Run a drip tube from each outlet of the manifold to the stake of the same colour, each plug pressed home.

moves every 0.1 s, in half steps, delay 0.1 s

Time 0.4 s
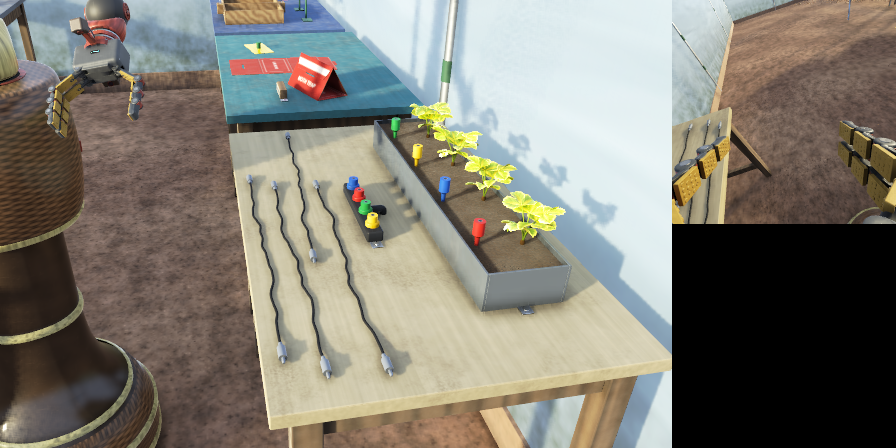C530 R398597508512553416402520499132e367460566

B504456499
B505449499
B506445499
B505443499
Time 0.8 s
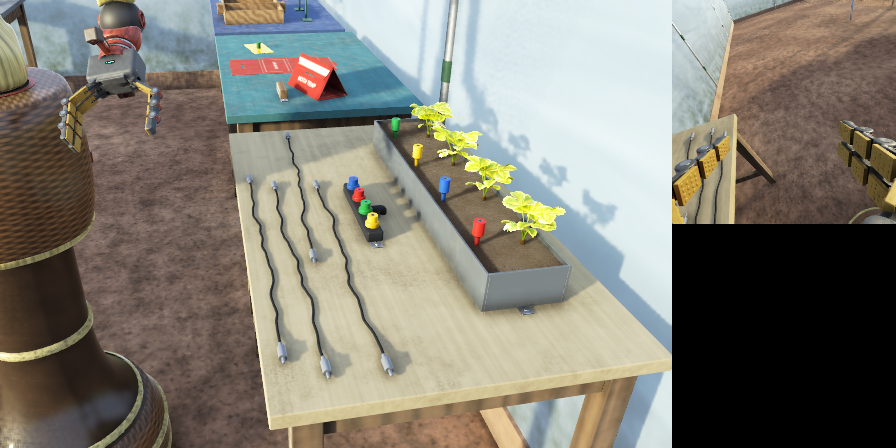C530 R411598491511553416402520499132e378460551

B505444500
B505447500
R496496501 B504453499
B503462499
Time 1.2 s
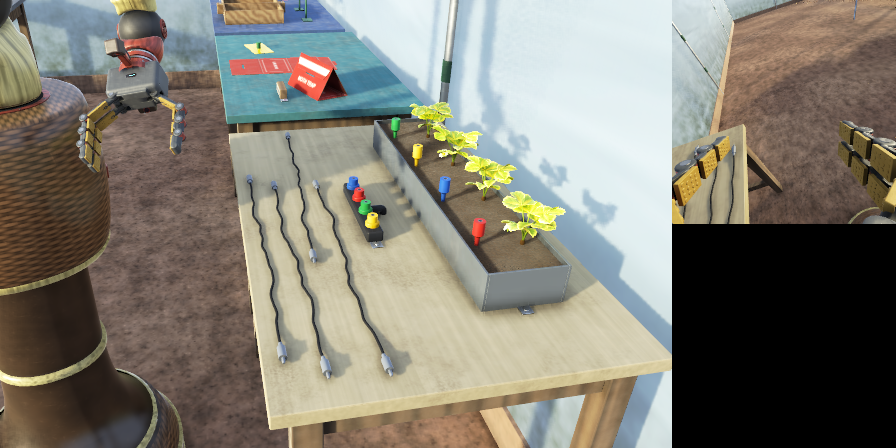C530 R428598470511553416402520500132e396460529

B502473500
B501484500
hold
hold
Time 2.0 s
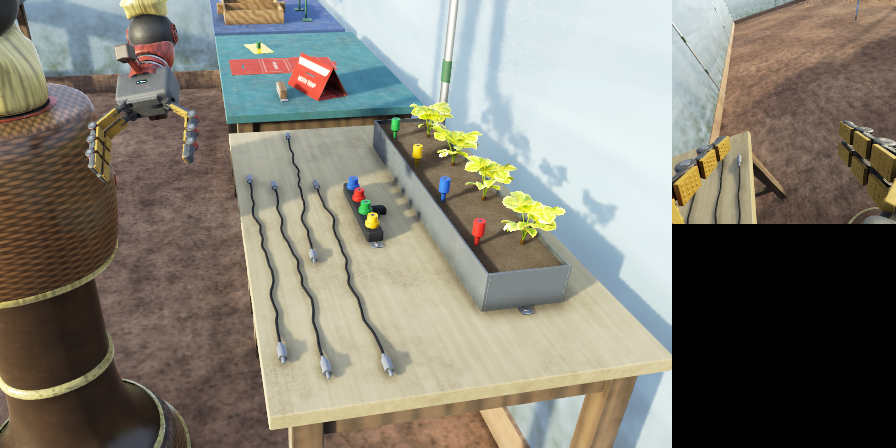C530 R432598464511553416402520500132e401460522

R514498536506494499460
R525500561510490498460
R534504580514486498500
R543508595518484497500
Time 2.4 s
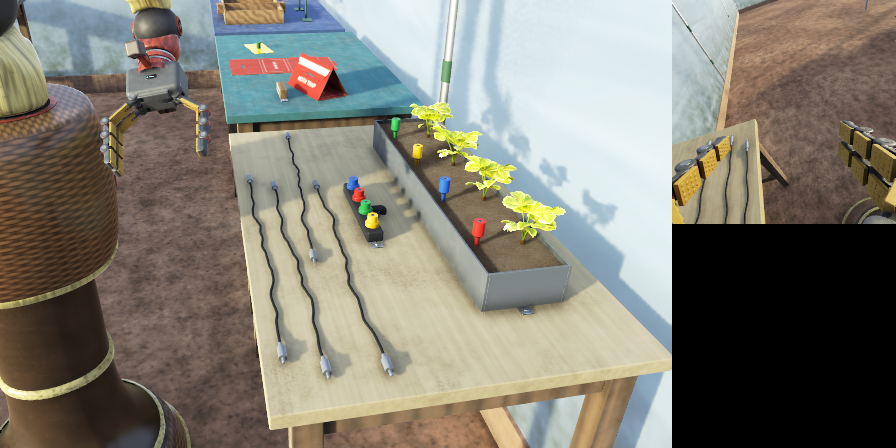C530 R437599476518558421402521494130e399458528

R548510602522482499460
R553514607526482500460
R553518607527482502460
R551520608527482504460
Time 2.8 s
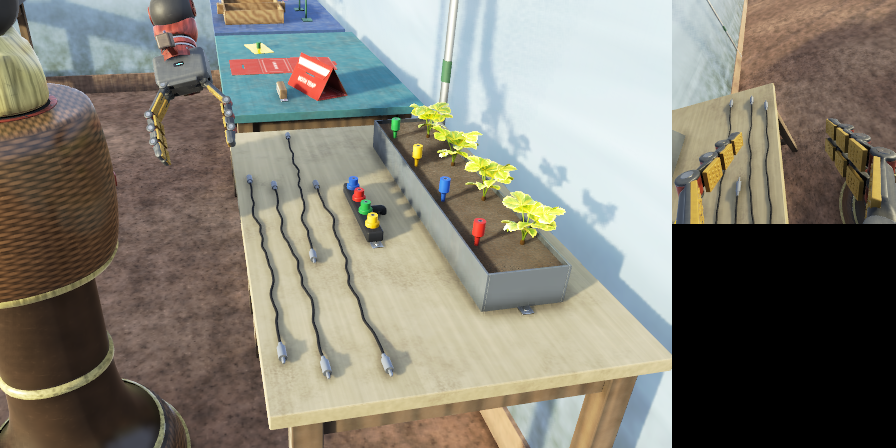C530 R449602500527570434404523485098e396456536

R551522608529484506460
R553524607529486506460
R552528605529486508460
R552532603530488510460
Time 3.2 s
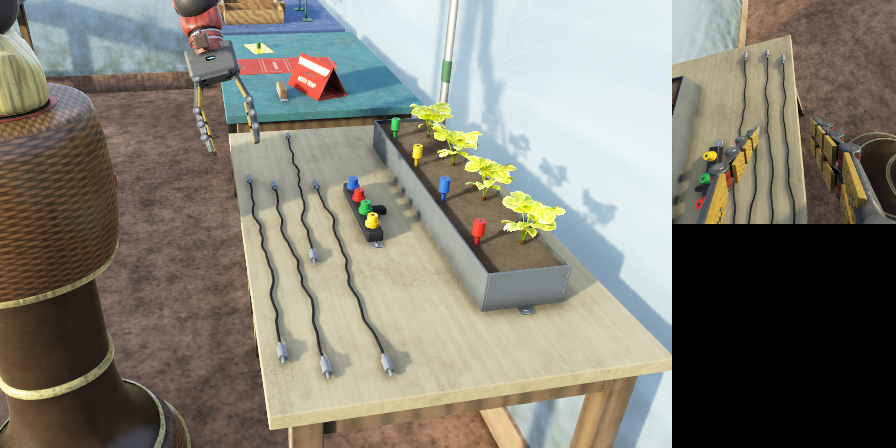C530 R458607520529582450404522480065e398456540

R554534603530490512500
R554536601530492514500
R552540601530492514500
R551546597530494514500
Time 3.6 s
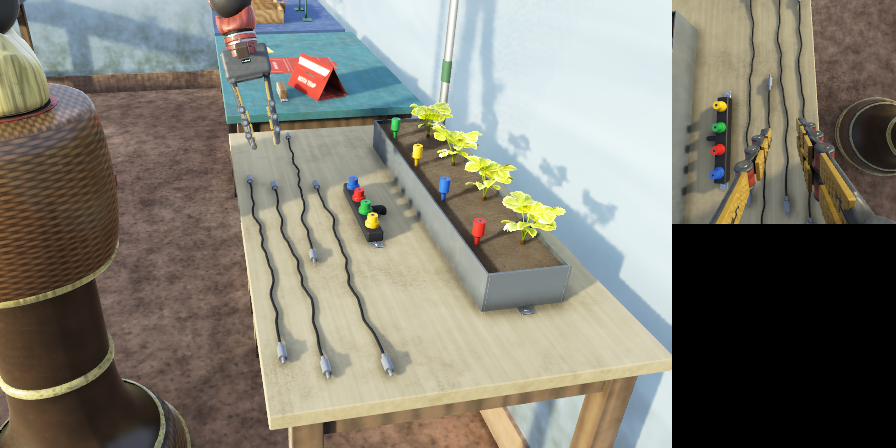C530 R470615543523593470404517477030e406459545

R551550595531496516500
R552556591531498516500
R552562587529498516500
R550570579527500518500
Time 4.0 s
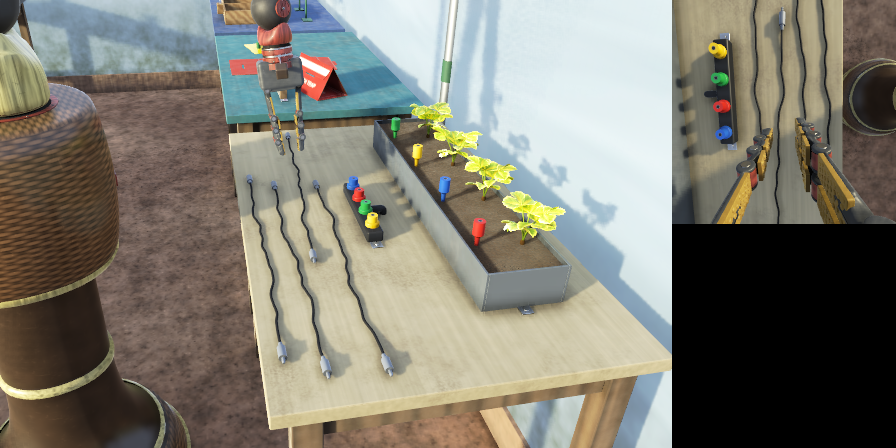C530 R483629567510599492403508478030e424472552

R547576572527502516500
R541576556522502513500
R530570538518502509500
R522556523511502504500
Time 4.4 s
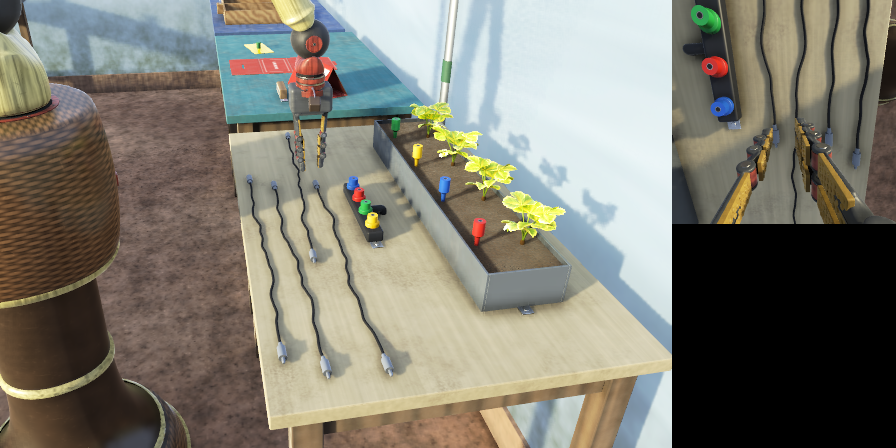C530 R491644579499600505402500480030e435486554

R514542510
R507526505
R502514502
R500504500
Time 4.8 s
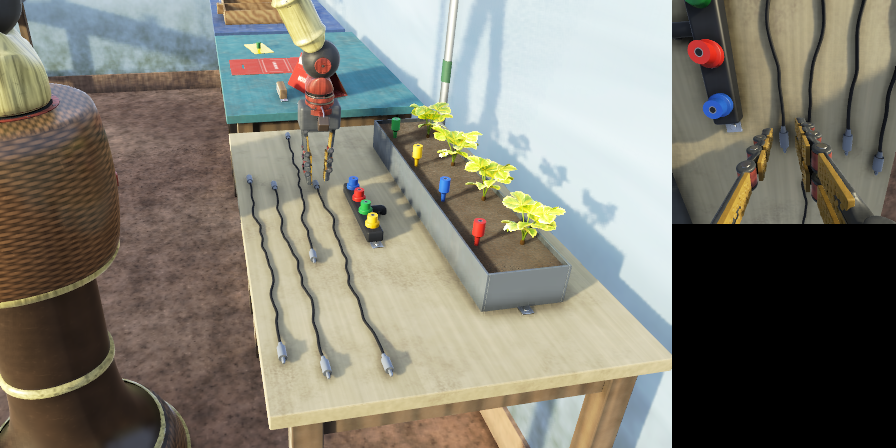C530 R494653582498600509402500480030e441496556

R498500498
hold
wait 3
R496494499
hold
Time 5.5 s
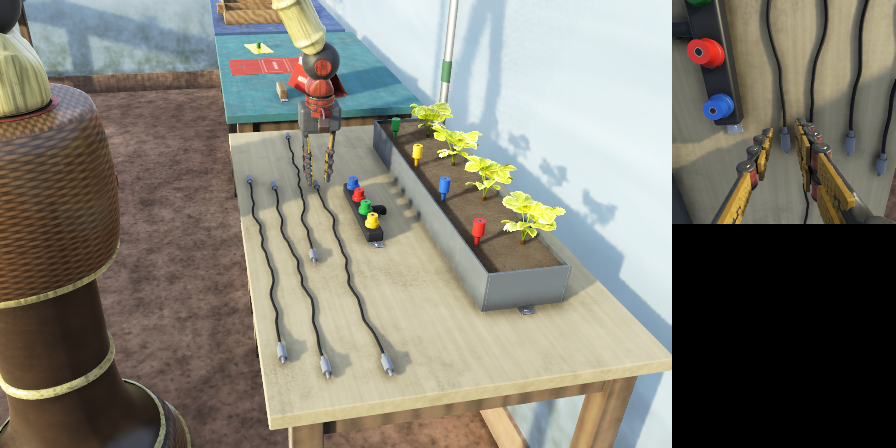C530 R495653582498600509402500480030e442497556

hold
hold
R498498500500500500492
R496500503
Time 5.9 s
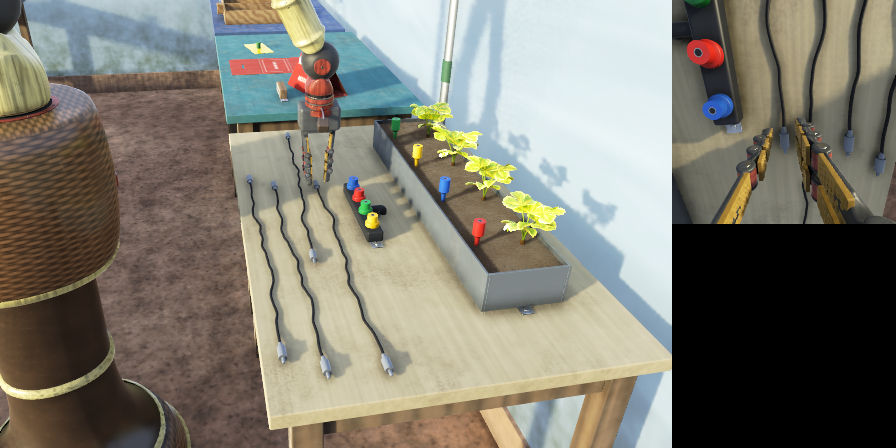C530 R494653581498600509402500480030e442496556

R496504503
R496506503500498500500
R496506503
R497506505
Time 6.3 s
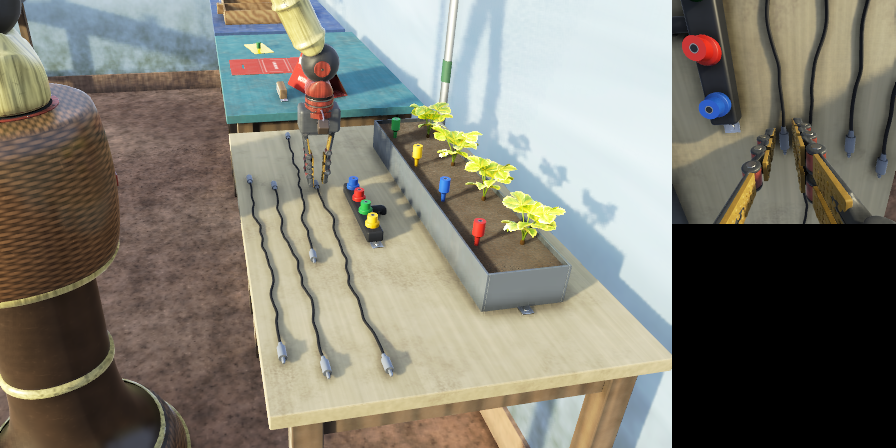C530 R494655582498600509402500479022e442498556

R497504505
R498504502
R498506500
R498506500
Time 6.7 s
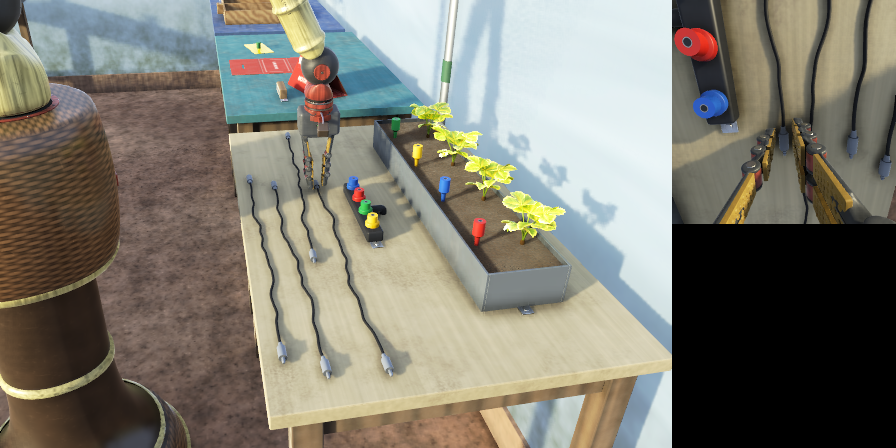C530 R494656583498600509402500479022e442499557

R498506500
R498506500
R498508498
R498506498
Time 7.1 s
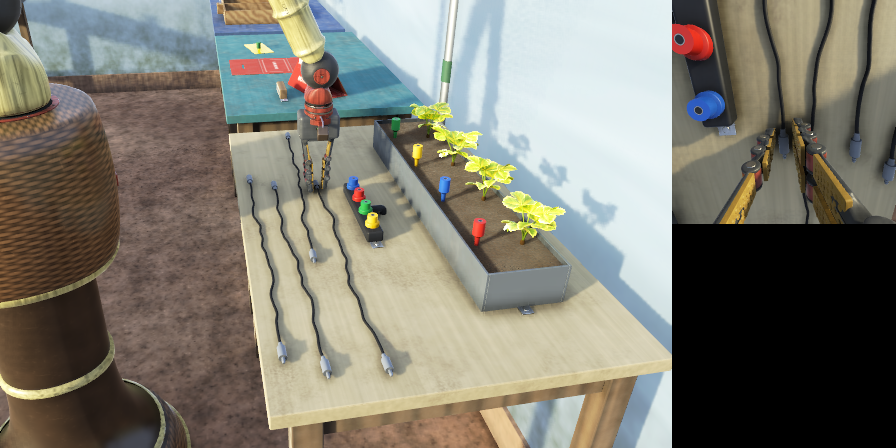C530 R494659583498600509402500479022e443501557

R498506498
R498506500
R498496500
hold
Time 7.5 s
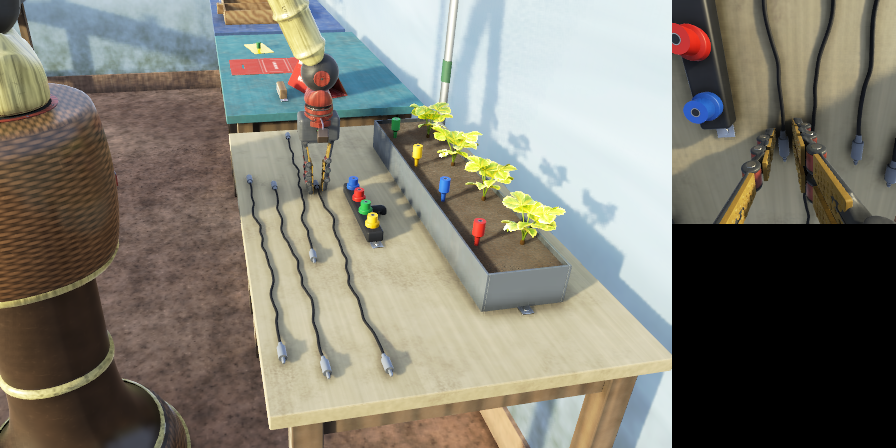C530 R494660583498600508402500479022e444502558

hold
hold
hold
hold
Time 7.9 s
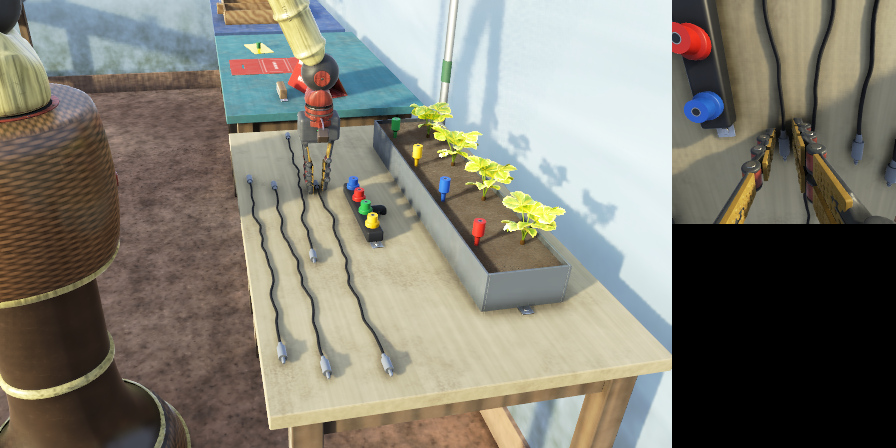C530 R494660583498600509402500479022e444502557

R498496498500500500478
hold
hold
hold
hold
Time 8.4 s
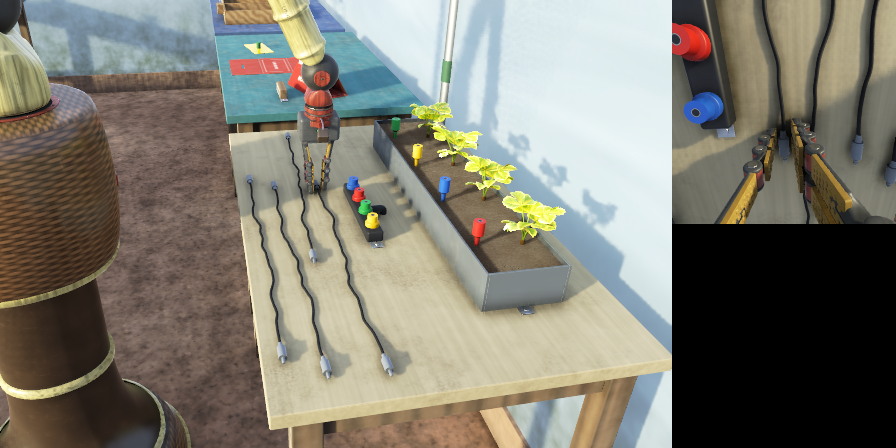C530 R494660583498600509402500480016e444502557

hold
hold
hold
hold
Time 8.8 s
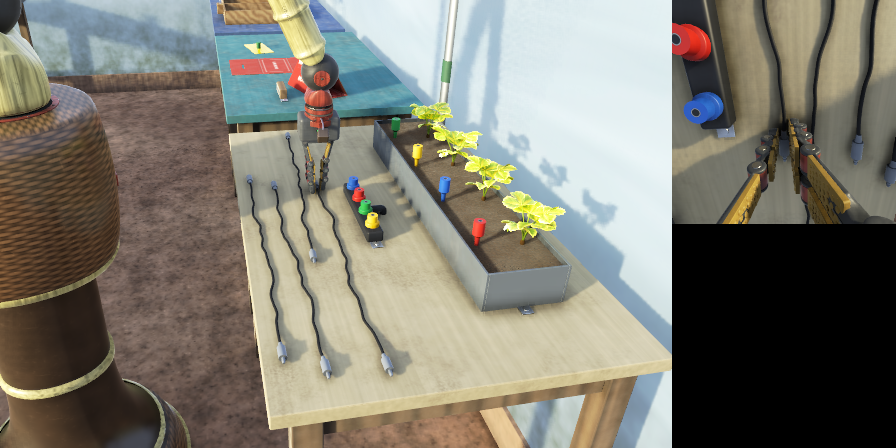C530 R494659583498600509402500479012e444501557

hold
hold
hold
R498484500
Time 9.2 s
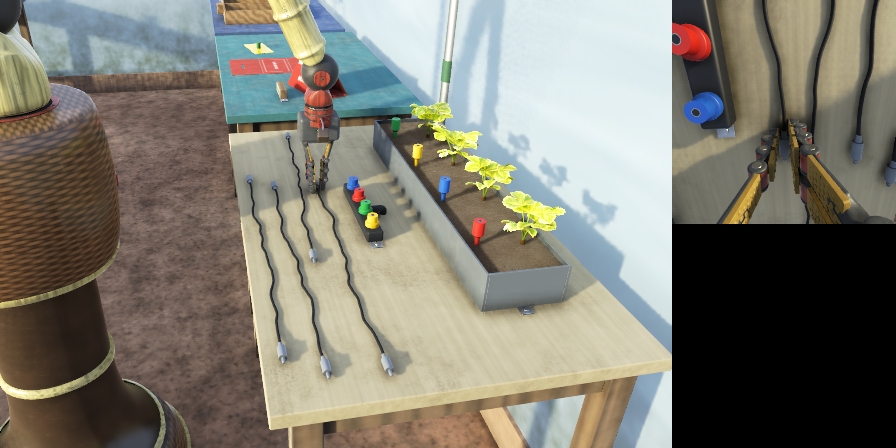C530 R494659583498600509402500479012e444501557

R498468498498498498500
R499444494491494493500
R497430490482488489500
R498426484471480482500
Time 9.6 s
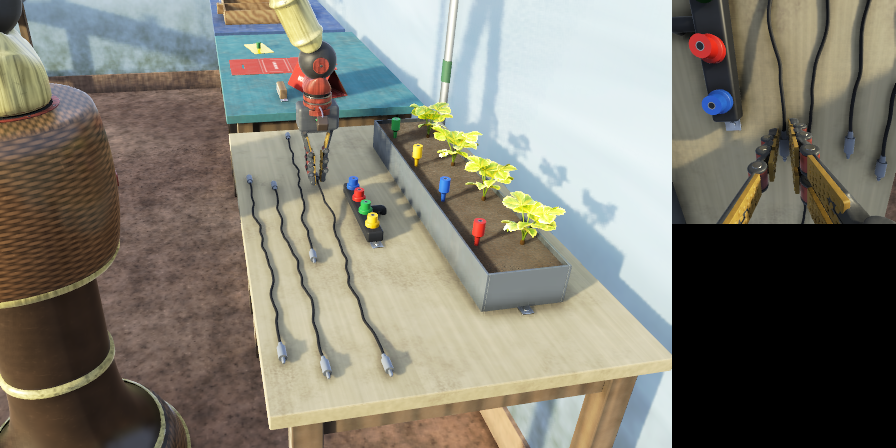C530 R494649582503600502403503475012e438493558

R497432480464476475500
R501442480462474473500
R503454479461472471500
R506462475461472470500
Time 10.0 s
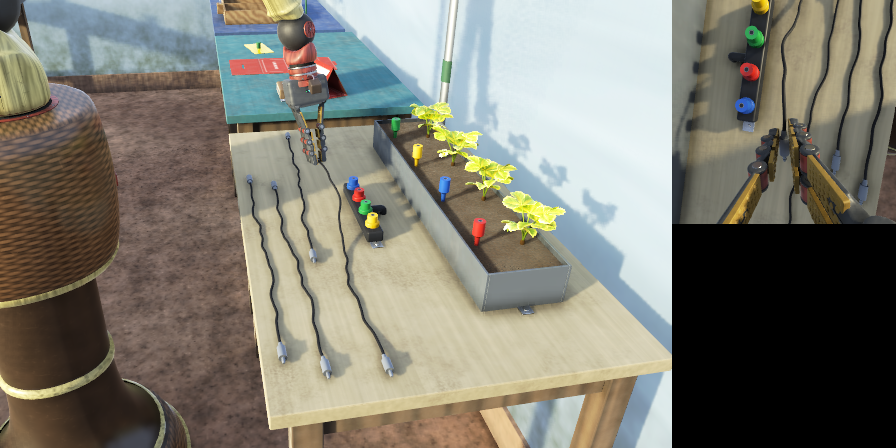C530 R494638578520596481410510458012e430485563

R508466472460470466500
R508470471460468464500
R510474472462466461500
R512480474466466461500
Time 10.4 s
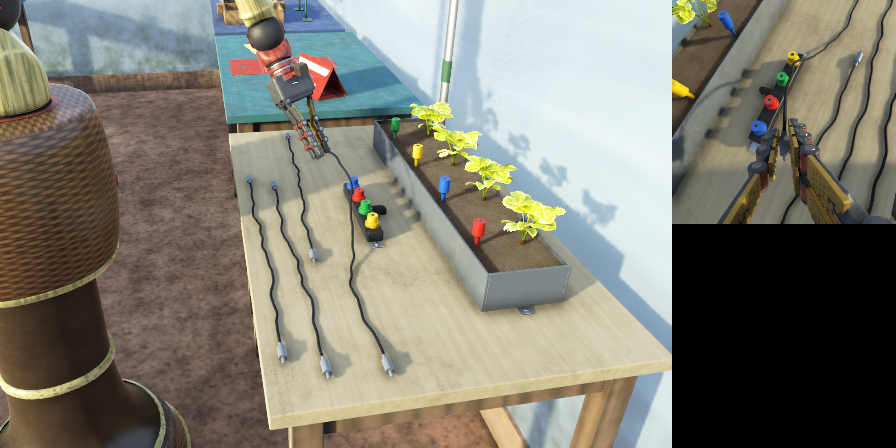C530 R496631571553576463429516432012e421485571

R514486476467464458500
R518490475467464458500
R521494477469464458500
R525500476469462458500
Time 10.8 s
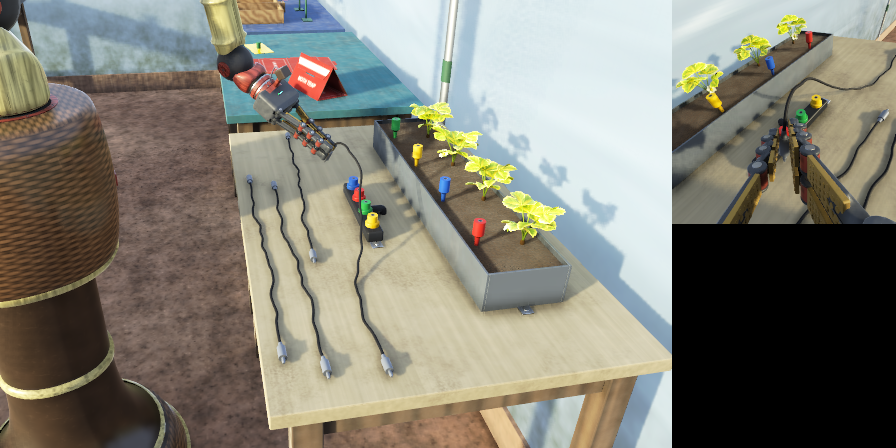C530 R501629566581547466454515412012e422496574

R529506475470462460500
R533510479472466462500
R537516480477470467500
R536520482482478476500
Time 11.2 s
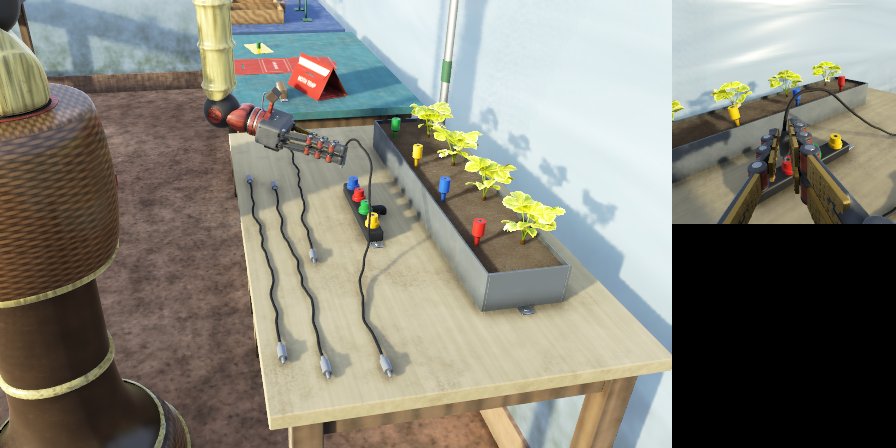C530 R508631562597517482481505402012e432516569

R532518487488486486500
R525514490493494491500
R515510494
R508504497
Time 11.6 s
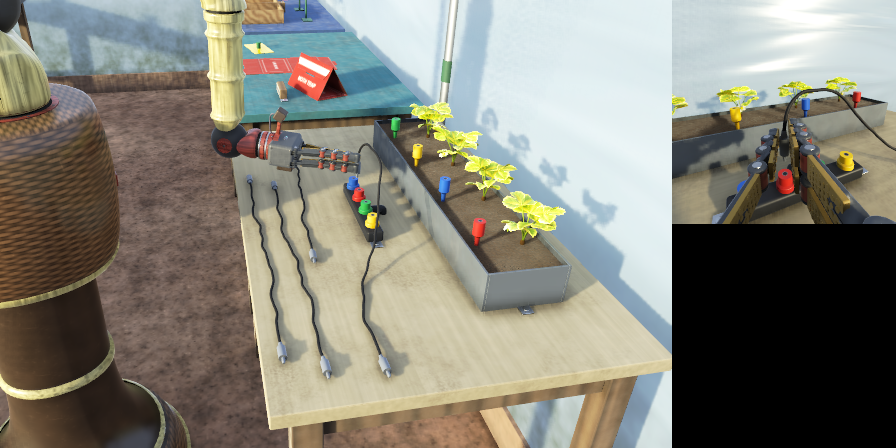C530 R515635560599508487487500401012e437526565

R502500498
hold
hold
hold
R498502500
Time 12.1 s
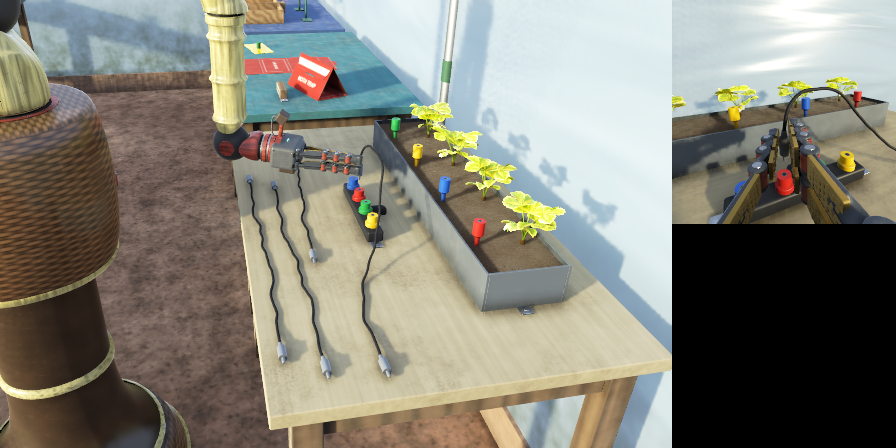C530 R515635560599509487487500401012e438526564

R498506500
R498508500
R498508500
R496508499
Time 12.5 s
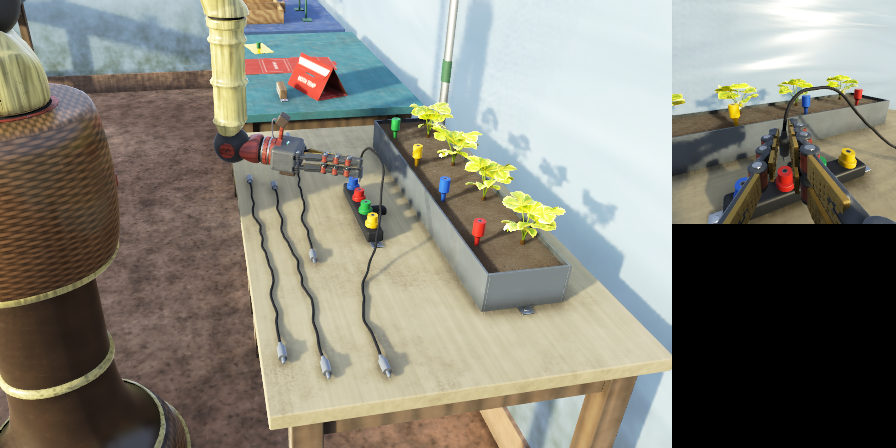C530 R515637561599509487487500401012e438528565

R496508499
R498508498
R498508500
R500506500
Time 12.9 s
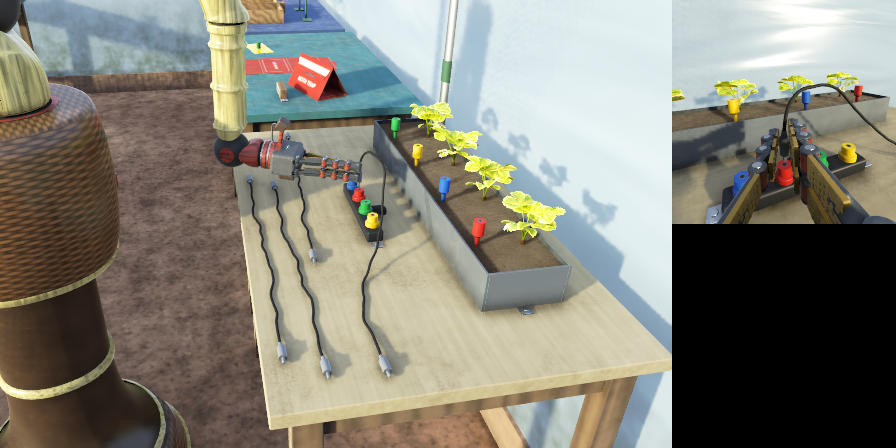C530 R515640561599509487487500401012e438531565

R502506500
R504506497
R502508498
R500508498
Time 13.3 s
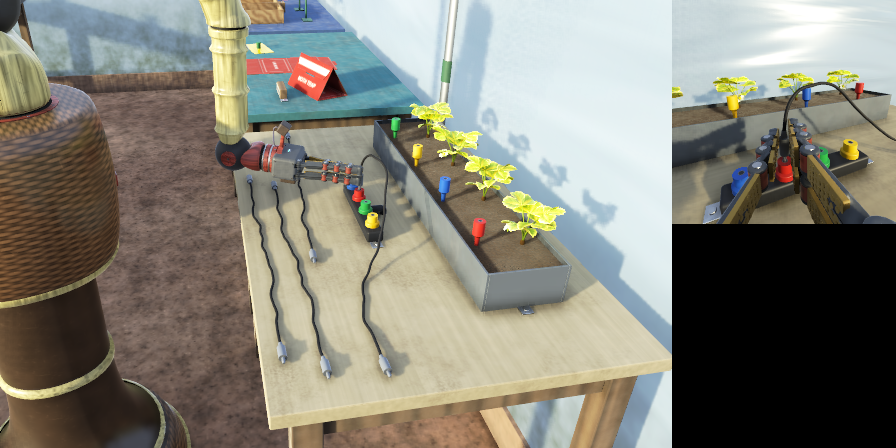C530 R516642561599509487487500401012e439533565

R498494498
hold
hold
hold
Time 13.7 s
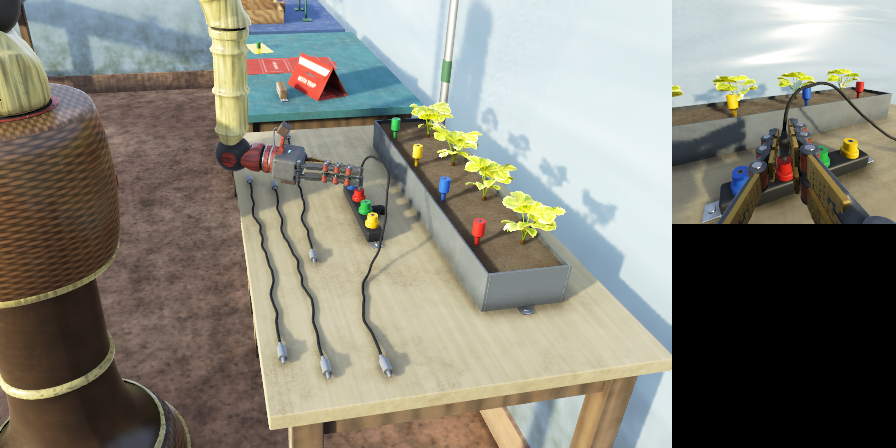C530 R516642561599509487487500401012e439533565

R498494500
hold
hold
R498502498
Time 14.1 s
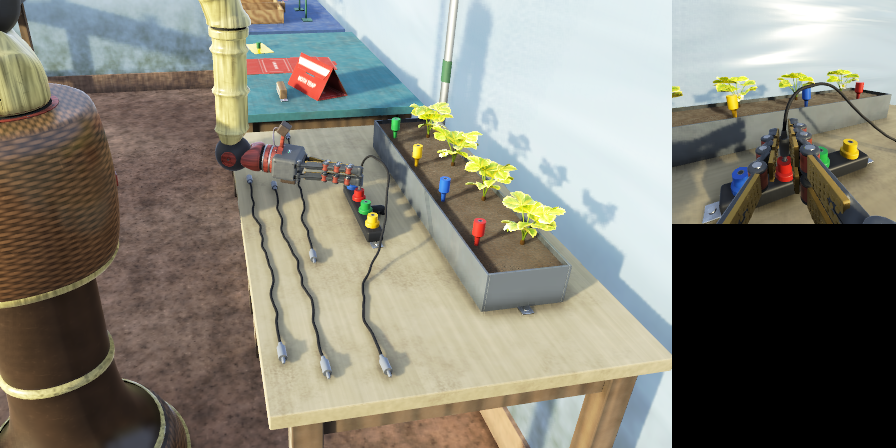C530 R516642561599509487487500401012e439533565

R498506498500500502500
R498508498
R498510498
hold
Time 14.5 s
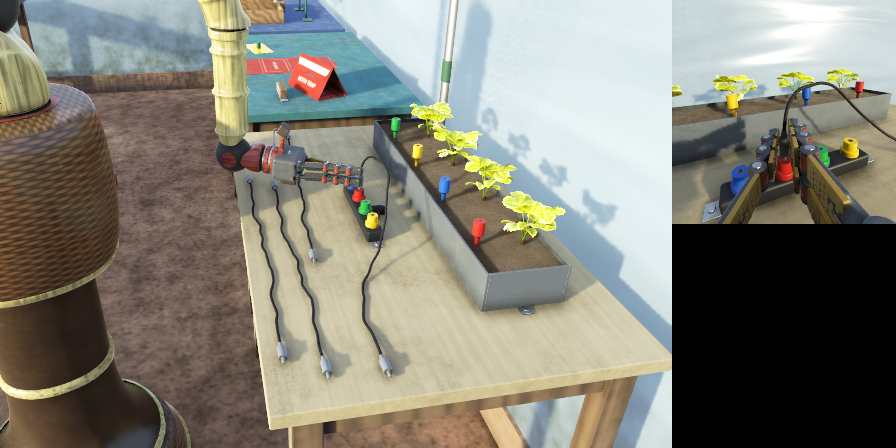C530 R516643561599509487486500401012e439533565

hold
R498506498
R495512497501500504500
R493518497501500506500
R491524497499500508500
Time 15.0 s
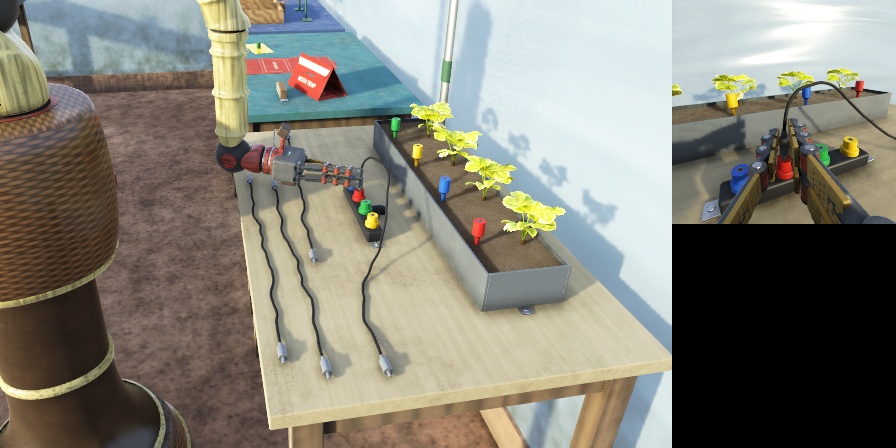C530 R516643561599509486486500401012e439534565

R489530496500498510500
R489532496
R489530496
R489528496500500512500
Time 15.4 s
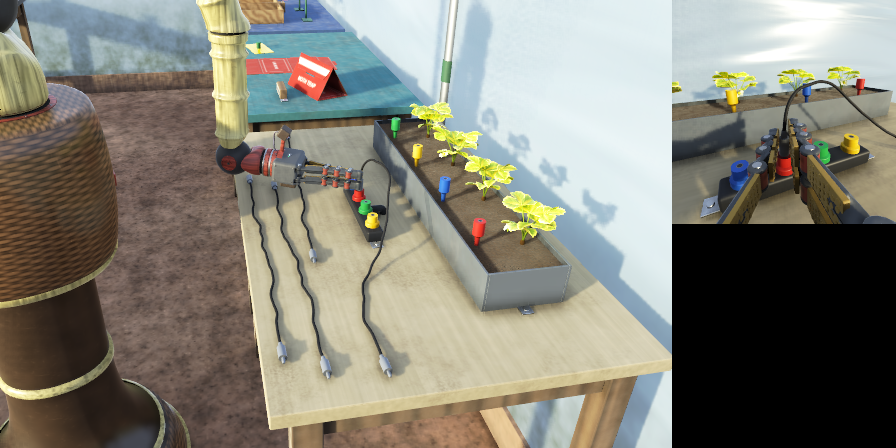C530 R515645561599509487487500401012e439536565

hold
hold
R489530494
R489532494502500510500
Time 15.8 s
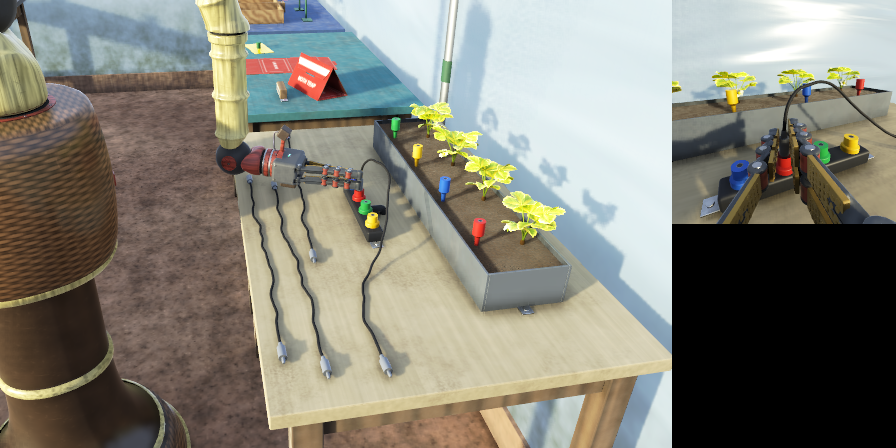C530 R515645561599509487487499401012e439536565

R491522495501500508500
R495510497501500506500
R497500496503500504500
R500490498502498500500
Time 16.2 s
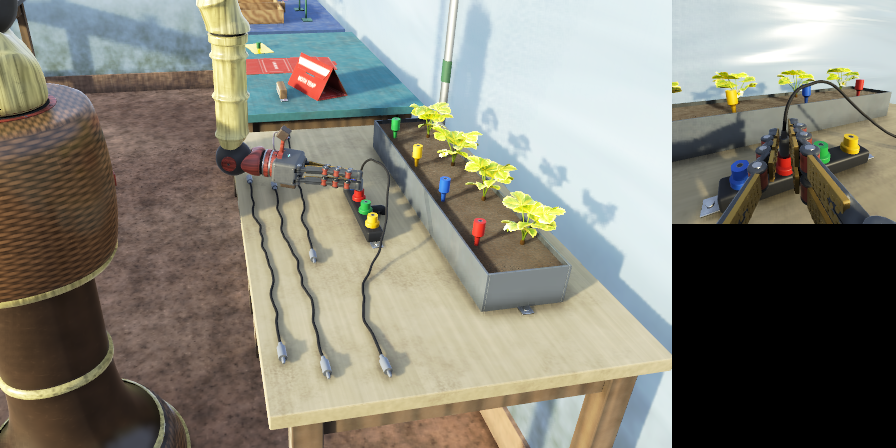C530 R515645561599508486486499401012e439536565

hold
R500488498
hold
hold
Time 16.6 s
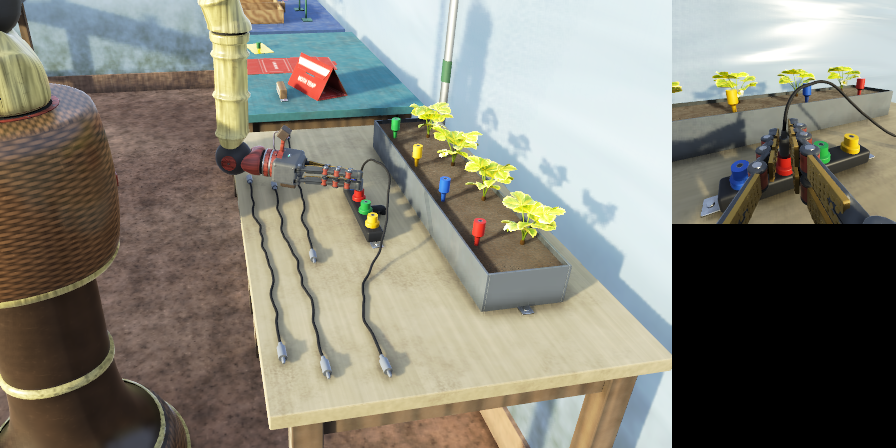C530 R516645561599509487487500401012e439535565

R500492500500502498510
R498496500500502498514
hold
hold
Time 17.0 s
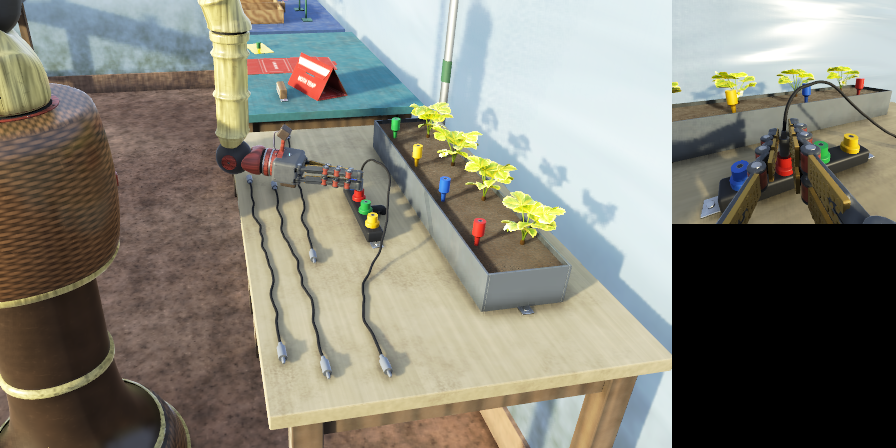C530 R516644561599509486486500401018e439535565

hold
hold
hold
R493498497
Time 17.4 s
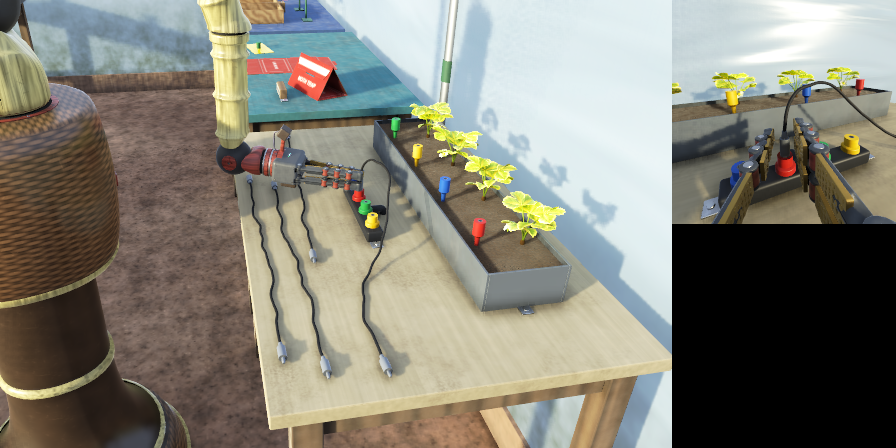C530 R516645561599508486486500401026e439535565

R479492497500498500500
R461488496502498502500
R447482484511504504500
R443476468521510505500
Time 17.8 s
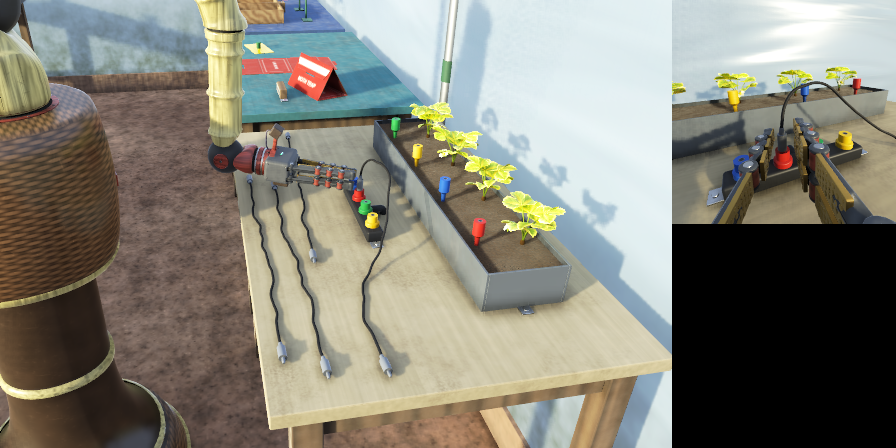C530 R508643559598511486486503401026e437531566

R451476455536518509500
R463478445547526513504
R477480439551532515500
R482482436550534513500
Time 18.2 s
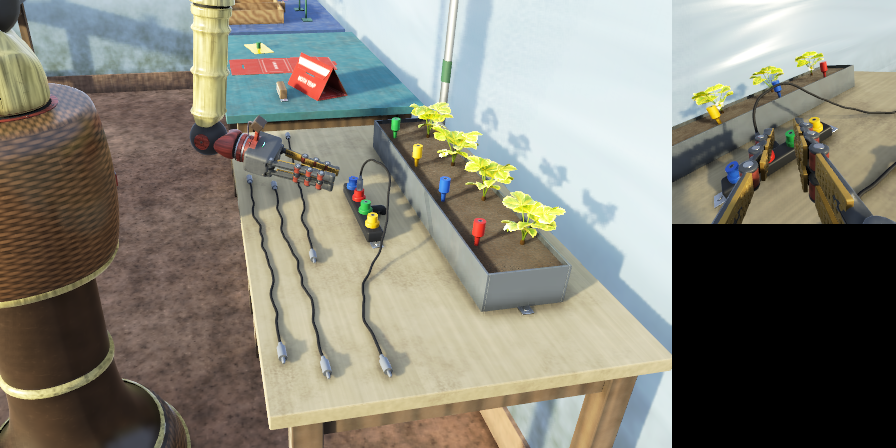C530 R500639550595523478472527408026e434521564

R488482435550536511500
R492484434548540511500
R496486436546542509500
R499486438546542507500
